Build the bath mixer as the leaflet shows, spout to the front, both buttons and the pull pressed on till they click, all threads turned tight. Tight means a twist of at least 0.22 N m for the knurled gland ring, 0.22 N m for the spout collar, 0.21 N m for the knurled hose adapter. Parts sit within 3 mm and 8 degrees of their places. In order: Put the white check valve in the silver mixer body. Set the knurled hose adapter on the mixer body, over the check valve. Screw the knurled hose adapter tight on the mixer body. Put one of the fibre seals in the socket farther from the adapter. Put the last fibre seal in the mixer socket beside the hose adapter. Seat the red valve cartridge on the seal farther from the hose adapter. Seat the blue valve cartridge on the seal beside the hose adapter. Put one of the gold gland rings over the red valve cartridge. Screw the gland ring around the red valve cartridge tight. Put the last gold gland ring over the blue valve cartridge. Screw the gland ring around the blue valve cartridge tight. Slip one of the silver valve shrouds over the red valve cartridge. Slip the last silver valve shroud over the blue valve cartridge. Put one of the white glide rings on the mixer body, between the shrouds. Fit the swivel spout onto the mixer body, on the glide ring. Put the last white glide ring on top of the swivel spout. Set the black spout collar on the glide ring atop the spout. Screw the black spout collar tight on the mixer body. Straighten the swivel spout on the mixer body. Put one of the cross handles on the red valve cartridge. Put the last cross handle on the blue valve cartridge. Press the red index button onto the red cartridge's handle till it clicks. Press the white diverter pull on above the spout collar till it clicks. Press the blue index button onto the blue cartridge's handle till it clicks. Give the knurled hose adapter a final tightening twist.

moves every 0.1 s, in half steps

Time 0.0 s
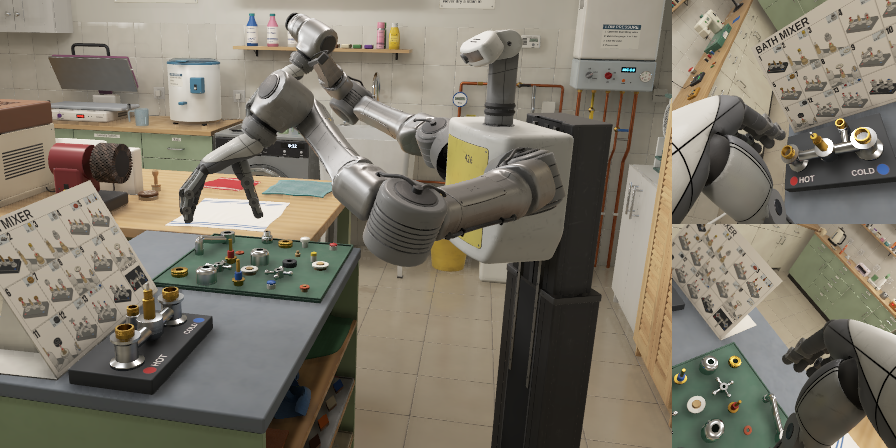C517 R465560661500600500403500477104t509490633i525612635m507613635r489613631e513554737 L454583533500600500597500523104t509510633i525388635m507387635r489387631e532569475

R503498499 L503498499
B500501497
B500502488
B500505476
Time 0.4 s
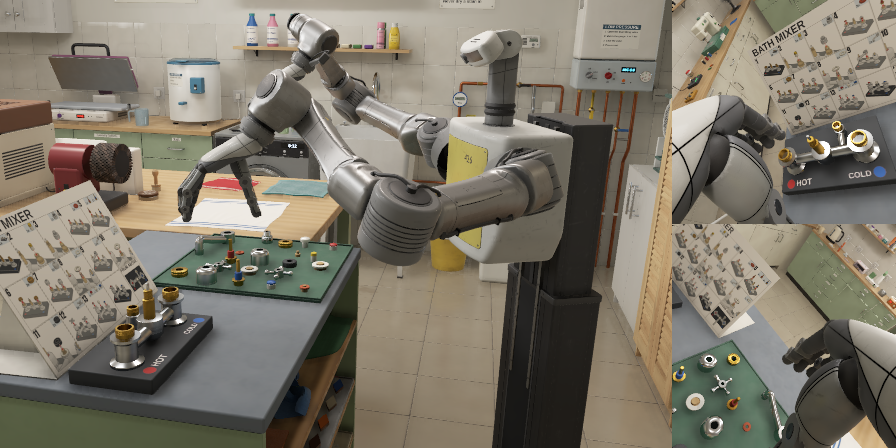C517 R466560663501600500402501479104t509490633i525612635m507613635r489613631e515554738 L453583534500600500598500521104t509510633i525388635m507387635r489387631e530569476

B499507465
B499509454
B499511445
B500513437
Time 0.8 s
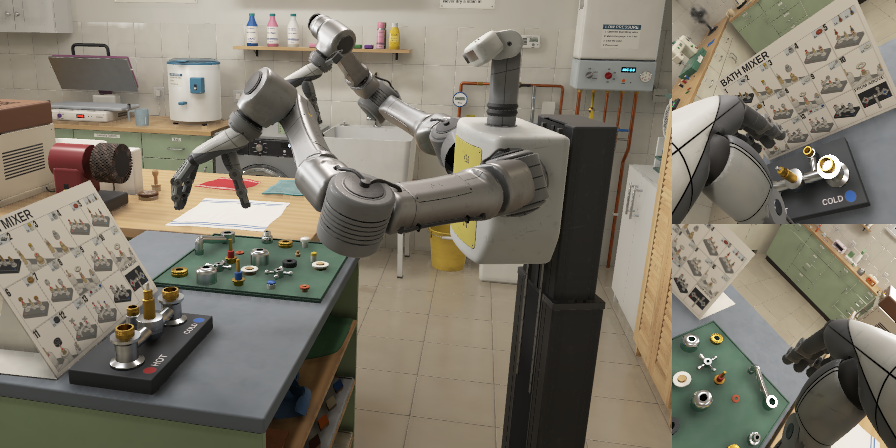C517 R477560679501600499400500494104t509490633i525612635m507613635r489613631e534554745 L445583555500600500600500506104t509510633i525388635m507387635r489387631e514569483

B500514431
B499515425
B499515422
B500516421
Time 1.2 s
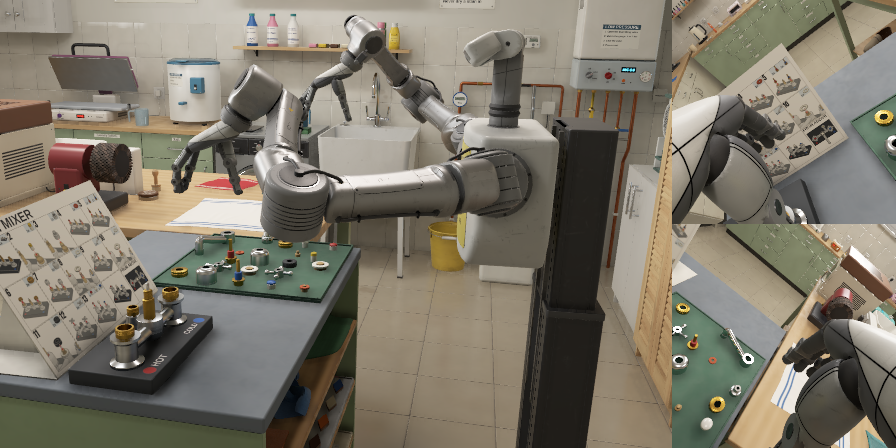C517 R495560697500600499401501514104t509490633i525612635m507613635r489613631e567554751 L438583581500600500599499486104t509510633i525388635m507387635r489387631e490569500

B500516423
B499515425
B499514430
B499513437
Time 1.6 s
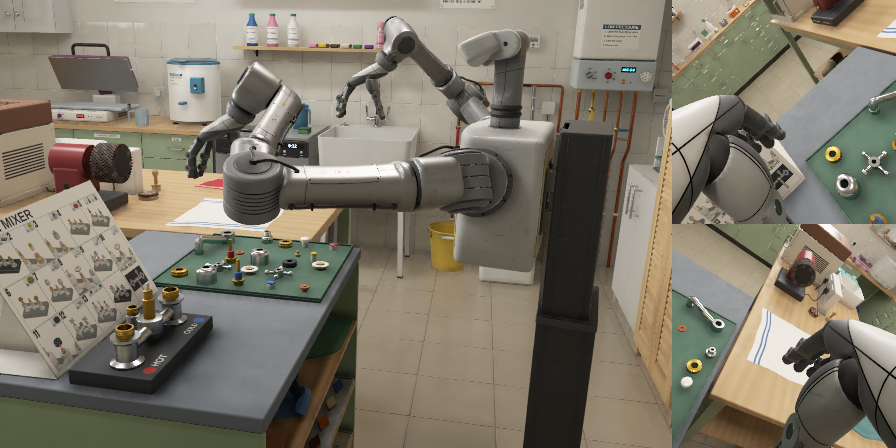C517 R522560715500600499407500538104t509490633i525612635m507613635r489613631e601554750 L438583616500600500593500462104t509510633i525388635m507387635r489387631e470569522

B500511445
B500509454
B500507463
B499505475
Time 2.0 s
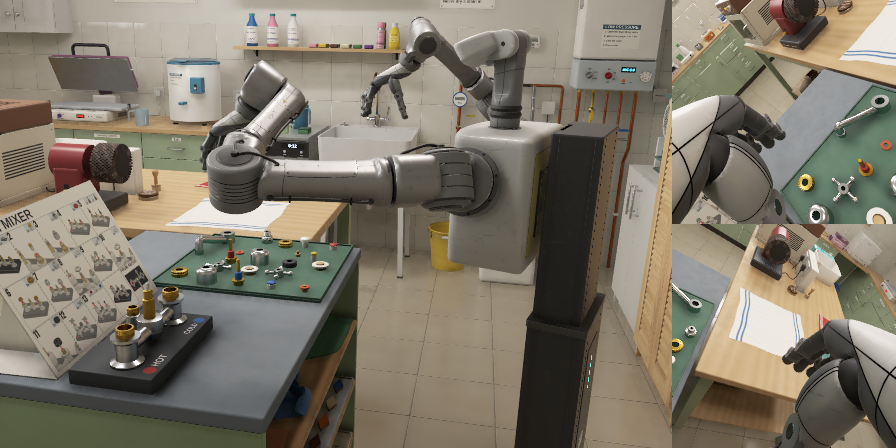C517 R537560721500600499413500550104t509490633i525612635m507613635r489613631e622554745 L442583634500600499587500451104t509510633i525388635m507387635r489387631e460569538

B499502488
hold
hold
hold
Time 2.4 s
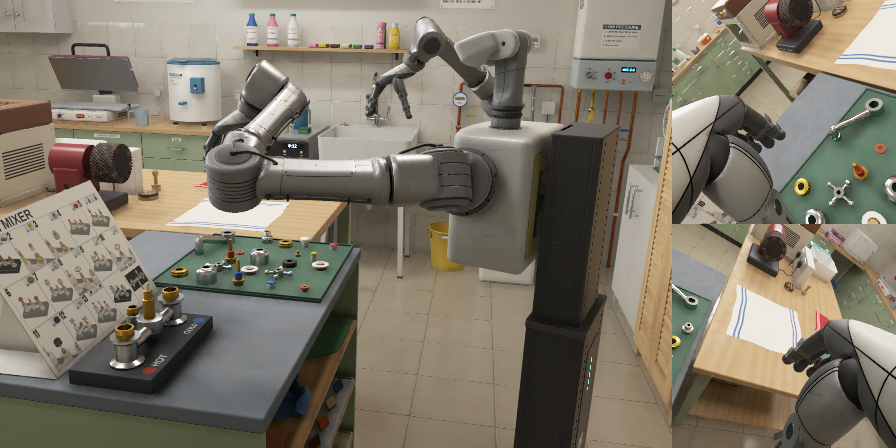C517 R538560722500600499414500551104t509490633i525612635m507613635r489613631e626554744 L442583636500600500586500450104t509510633i525388635m507387635r489387631e459569541

R521500508
R545500518
R563500524
R568500527
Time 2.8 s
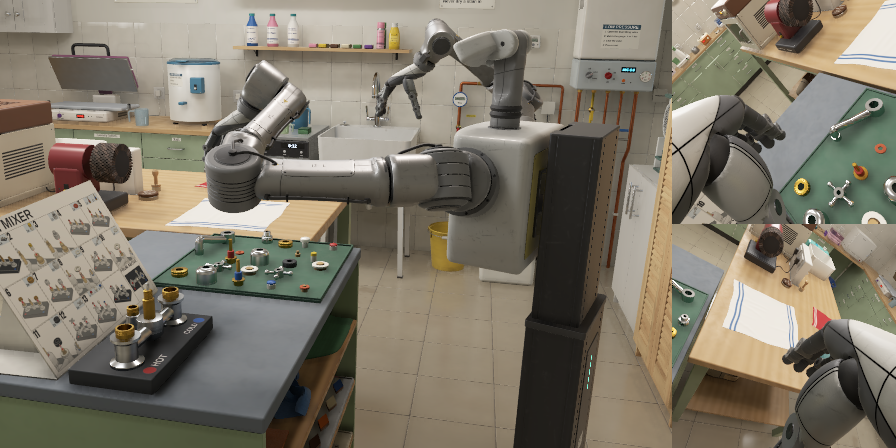C517 R548561726500600499414500551104t509490633i525612635m507613635r489613631e638552741 L442583636500600500586500450104t509510633i525388635m507387635r489387631e459569541

R562502526e592478464
R550502521e561500476
R536502515e529522494
R519502507e509516501
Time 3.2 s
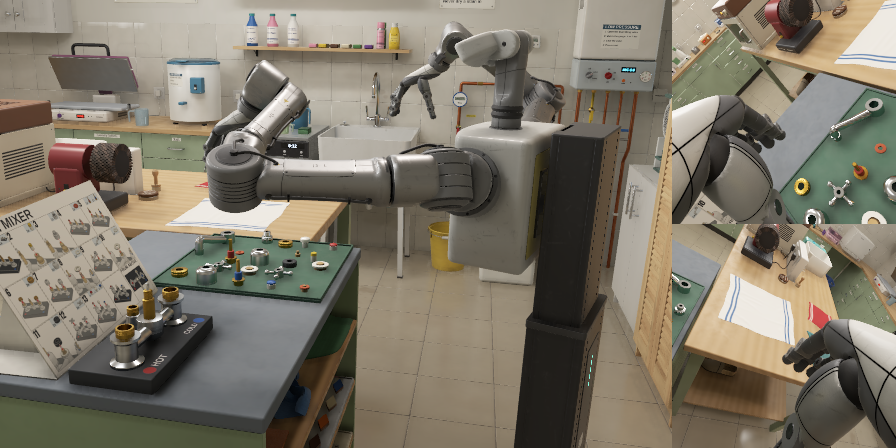C517 R557561730499600499414500550104t509490633i525612635m507613635r489613631e652552736 L442583635500600500586500450104t509510633i525388635m507387635r489387631e459569541

R506500501
hold
hold
hold
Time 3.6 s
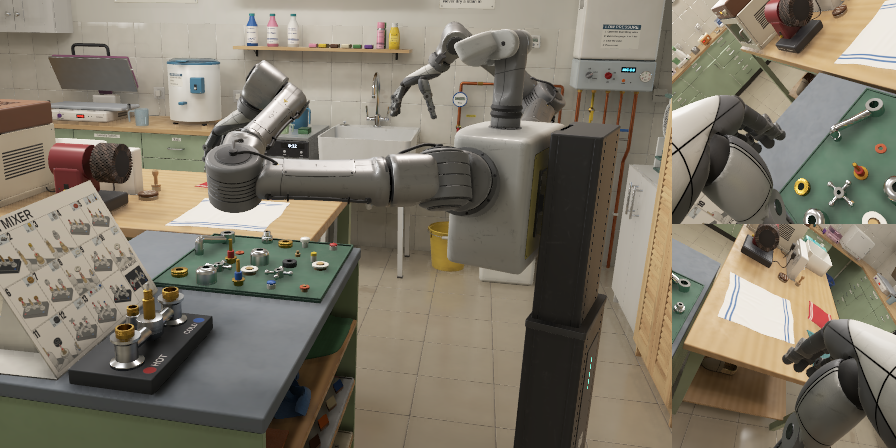C517 R557561730500600499414500551104t509490633i525612635m507613635r489613631e653553736 L442583635500600500586500450104t509510633i525388635m507387635r489387631e459569541

hold
R505498496
R506498494
hold
hold
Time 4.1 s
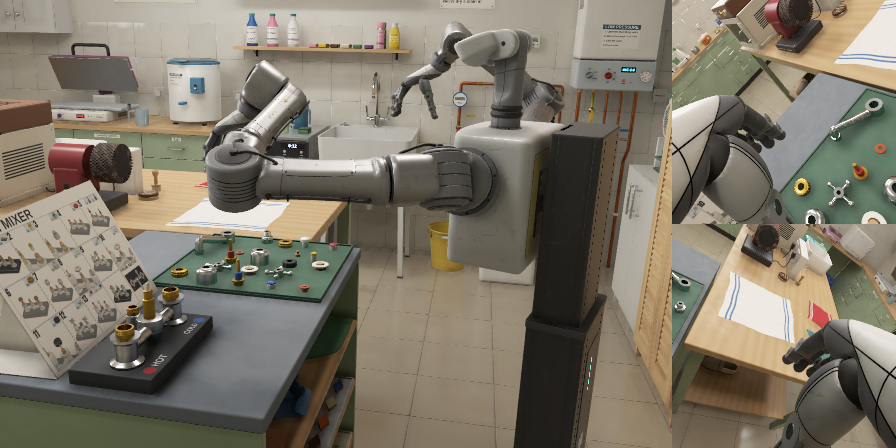C517 R558561730500600499414500551104t509490633i525612635m507613635r489613631e653553736 L442583636500600500586500450104t509510633i525388635m507387635r489387631e459569541

hold
hold
Lr499514501
Lr499542493
Li501500500r500564464
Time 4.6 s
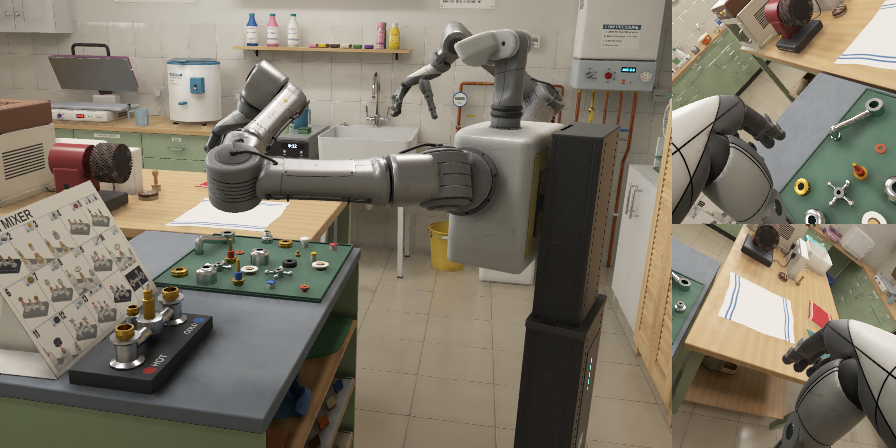C517 R558561730500600499414500551104t509490633i525612635m507613635r489613631e653553736 L442583636500600500586500450104t509510633i525388635m507387635r488407631e459569541

Lr501550446
Lr502524455
hold
Lr501501493
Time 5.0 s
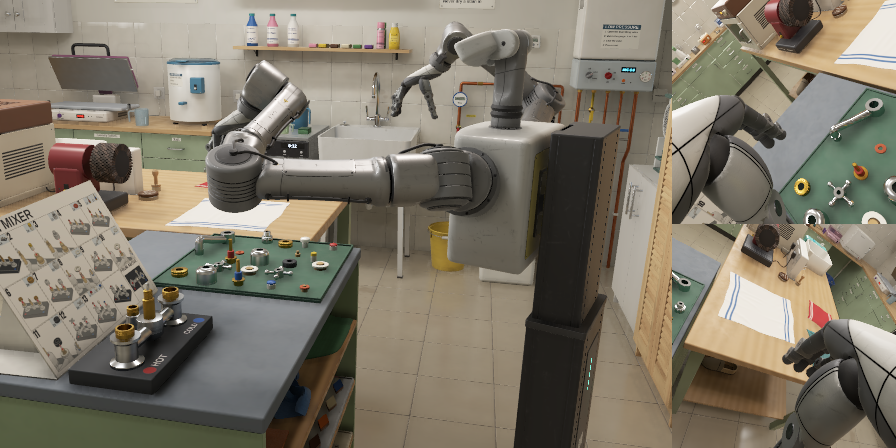C517 R558561730500600499414500551104t509490633i525612635m507613635r489613631e653553736 L442583636500600500586500450104t509510633i526388635m507387635r489458577e459569541

Lr500499495
L503484499
L503466502t500497501i500501501m500501500
L513484522500496500500t501494501i500505501m500504500
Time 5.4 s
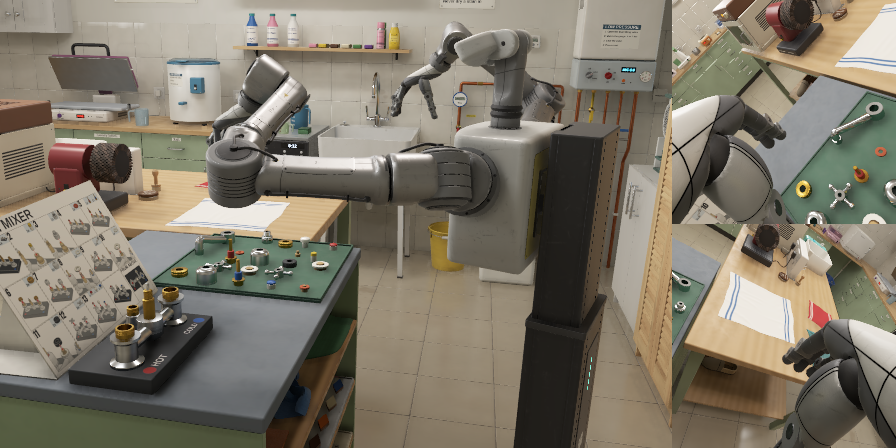C517 R558561730500600499414500551104t509490633i525612635m507613635r489613631e653553736 L443579637500600500587500450104t509509633i526388635m507388635r489457572e459567542

L523526547500490500500t501491501i500508501m500508500
L532556564500488500500t502490500i500509500m500510500e499518563
L535566566500488500500t502491499m500510500e500508558
L540568562502488501500t501491500m500510500e503514560
